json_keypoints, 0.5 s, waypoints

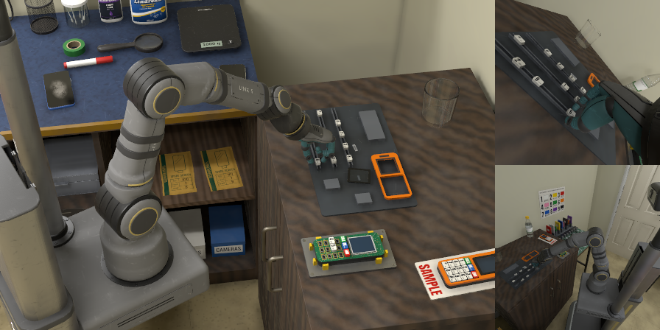R 510 -2 23, 0 0 -100, 91 -41 0, 8, tips 13 25 104, 13 54 106, 6 37 62. Base. Camera -300 -1044 1305, 37 61 -70, 85 -53 -1
{"arm": {"points": [510.3, -2.1, 143.0, 497.7, 3.5, 23.0, 523.3, -7.9, 23.1], "thumb": [12.9, 24.8, 104.5], "index": [12.7, 53.7, 105.6], "middle": [5.6, 37.0, 62.2]}, "base": [0.0, 0.0, 0.000]}

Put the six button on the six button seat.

{"arm": {"points": [510.6, -2.2, 140.9, 501.5, 1.8, 20.9, 520.0, -6.4, 20.9], "thumb": [12.9, 29.8, 104.5], "index": [13.7, 47.4, 105.6], "middle": [5.6, 37.1, 61.6]}, "base": [0.2, 0.1, 0.000]}
